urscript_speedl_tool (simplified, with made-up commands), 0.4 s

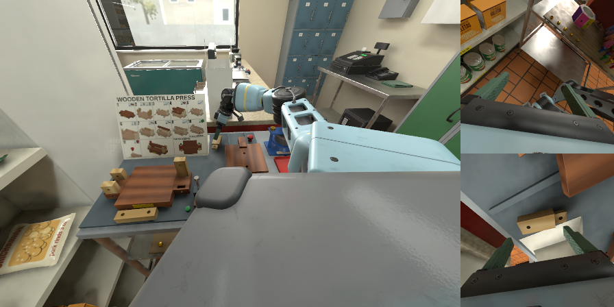R -67 447 714, -34 94 4, -14 -1 -99, 101. L -163 631 -242, -20 67 71, 88 -20 43, 110. Base. Head -66 40. Camera 1348, 0 64 77, 100 0 0

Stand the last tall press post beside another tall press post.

right: speedl(in_tool([0.004, -0.001, 0.009, 0.00, 0.00, 0.00]), a=5)
right: rq_move(21)
left: speedl(in_tool([0.000, 0.000, 0.000, 0.00, 0.00, 0.00]), a=5)
left: rq_move(0)
set_base([0.000, 0.000, 0.000])
set_head([0.00, 0.00])
